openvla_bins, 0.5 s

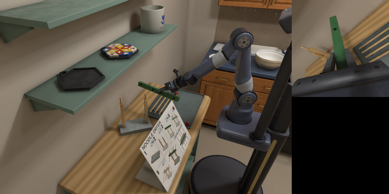R 99 -45 1354, -74 30 60, 59 -12 79, 30. Base. Camera 1865, -2 -81 -58

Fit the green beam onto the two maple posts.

74 126 85 149 67 88 42 128 128 128
